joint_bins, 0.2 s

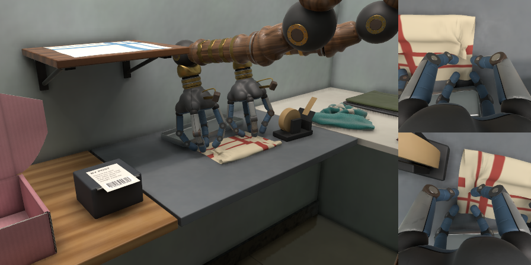R joints -12 19 -10 65 8 -98 -34, 570 -54 23, -26 -1 -97, 55 82 -15, 48, tips 0 -32 179, 34 0 179, 1 35 178, -33 -2 177. L joints -46 24 58 69 -20 -97 -53, 575 152 23, -26 -4 -97, -68 72 16, 44, tips 0 33 179, 33 0 179, 0 -31 179, -30 2 178. Torso joints 612. Base. Camera -232 771 432, 75 -56 -34, -60 -80 -1

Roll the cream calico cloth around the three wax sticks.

128 129 128 127 128 129 128 53 128 131 128 125 128 128 128 127 128 130 128 128 130 130 127 126 127 129 128 48 128 125 128 124 128 128 128 129 128 130 128 128 128 128 128 128
